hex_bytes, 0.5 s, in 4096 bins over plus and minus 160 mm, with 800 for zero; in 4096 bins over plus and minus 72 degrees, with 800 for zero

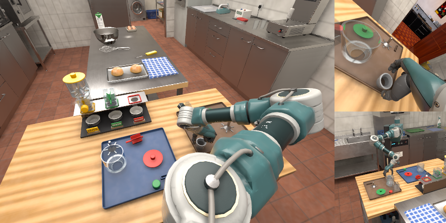R 168 614 471, 0 100 0, 95 1 31, 63, tips 15 8 124, 24 86 125, 6 86 125, -10 40 66, -21 39 60. Base. Head -71 42. Camera 672, 0 67 74, 100 0 0

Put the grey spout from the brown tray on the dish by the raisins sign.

8048028848008008007CA7FF85D8027FF795800800794800800800800800800800800800800800800
